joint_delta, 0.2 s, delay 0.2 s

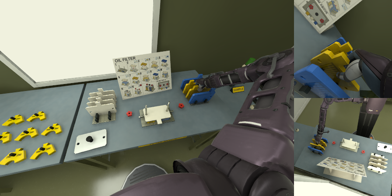R joints -54 118 -2 80 21 -7 94, 472 -553 96, 2 -25 -97, 99 -14 6, 13, tips 13 24 105, 18 49 106, 3 51 105, -11 49 103, -23 48 91. Torso joints 734. Base. Head -20 50. Camera 123 -30 601, 60 -22 -77, -34 -94 0

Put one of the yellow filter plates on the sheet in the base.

R514504486506504501500487t506543475i499479488m501486493r501494497l500497500 B500500500
